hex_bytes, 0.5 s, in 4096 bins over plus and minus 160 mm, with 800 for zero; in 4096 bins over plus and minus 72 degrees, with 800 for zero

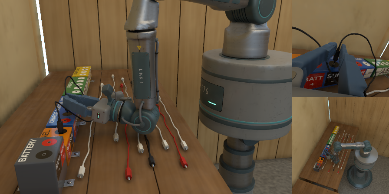R -241 273 747, -96 -16 22, 22 2 98, 11. Base. Camera 1160, 0 34 94, 100 0 0

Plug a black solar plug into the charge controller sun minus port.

77A80B7DE800800800EFA800800800
